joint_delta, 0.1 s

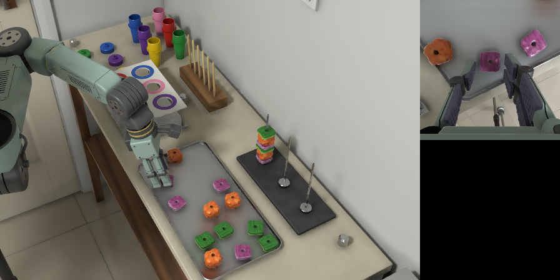R joints -84 94 80 141 88 82 -40, 573 49 43, 22 -8 -97, -31 -95 1, 44. Torso joints 605. Base. Camera 421 -857 1049, 21 68 -70, 95 -30 -1

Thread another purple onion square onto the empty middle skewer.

R498490524506526493497500 T501 B500500500
